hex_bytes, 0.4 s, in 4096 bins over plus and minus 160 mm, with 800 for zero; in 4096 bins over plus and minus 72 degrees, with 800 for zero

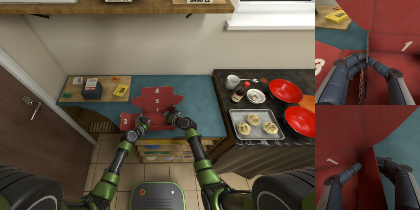R 91 855 495, 0 67 74, 100 1 -1, 32, tips 0 -22 144, 12 25 146, -12 28 146. L -100 868 461, -9 56 82, 100 5 8, 0, tips 0 6 143, 12 -8 146, -12 -7 146. Base. Head 0 57. Camera 906, 0 84 54, 100 0 0

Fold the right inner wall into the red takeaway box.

7B481286B7117EB685EE68008517E580079D7EC8007B27F3800800800800800800FFF800800800800800800800800800800800800800800
